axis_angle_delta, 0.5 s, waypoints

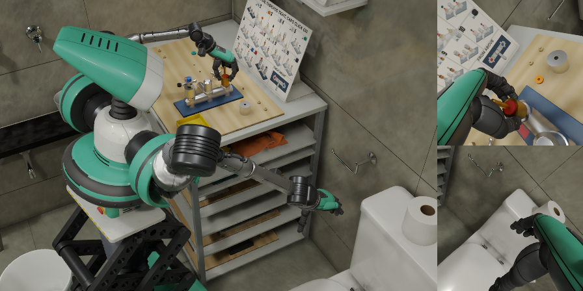R 362 -469 932, 0 0 -100, 100 0 0, 96, tips 15 -12 123, 21 106 124, 4 106 125, -13 107 122, -28 104 102. L 620 236 934, -1 0 -100, -81 59 1, 24, tips 14 -25 124, 24 -64 125, 6 -64 125, -10 -40 60, -21 -40 55. Base. Camera -406 -1041 2045, 45 59 -67, 77 -63 -4

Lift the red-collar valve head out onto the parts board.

right position: 0.0 0.0 0.0; rotation: -0.84 -0.53 -0.10 0.1
left position: -0.1 0.1 0.0; rotation: 0.00 -0.01 1.00 54.9; gripper: 0.9; thumb: 0.3 -1.8 -0.5; index: -0.2 1.2 -0.4; middle: 0.0 0.9 -0.4; ring: 0.0 -0.1 -0.4; little: 0.0 -0.1 -0.3
base: 0.0 0.0 0.0
